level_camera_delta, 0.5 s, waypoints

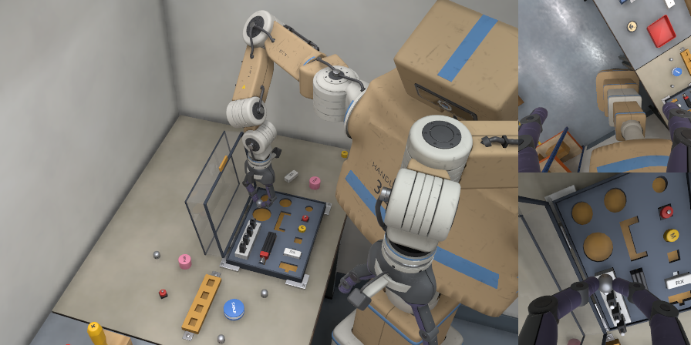R -11 1164 1042, -1 100 1, 77 1 -64, 13, tips 0 -14 146, 0 16 146. L 165 695 401, -2 100 -1, -66 0 75, 126, tips 0 75 146, 0 -74 147. Base. Camera 1275, -1 71 70, 100 1 0

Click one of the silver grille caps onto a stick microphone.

R481509471499501499488t500510496i500486494 L501500501500500500500 B500500500
